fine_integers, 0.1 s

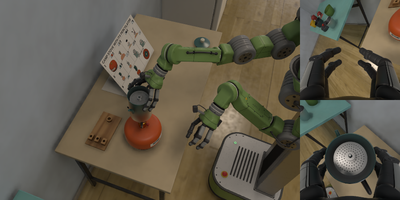R 643 290 363, 36 55 -75, 84 -54 0, 115, tips 19 -65 147, 18 66 147, -18 65 147, -18 -66 147. L 356 369 327, 26 70 -67, 43 -70 -57, 44, tips 19 30 146, 18 -30 147, -18 -30 147, -18 30 147. Base. Camera 272 892 1382, 27 -50 -83, -90 -43 -3
64261,28989,36267,-23427,-12718,-8750,11465,1855,-6506,14729,1842,6559,14727,-1842,6540,14711,-1842,-6564,14731,35597,36856,32747,-23271,-4103,-5392,4407,1852,2990,14640,1842,-3017,14690,-1842,-2985,14694,-1842,2989,14673,0,0,0

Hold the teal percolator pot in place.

64269,29052,36231,-23432,-12724,-8742,10878,1855,-6006,14629,1842,6059,14627,-1842,5940,14611,-1842,-6064,14631,35596,36858,32747,-23272,-4103,-5392,4434,1852,2960,14638,1842,-2976,14688,-1842,-2942,14691,-1842,2933,14671,-3,0,0
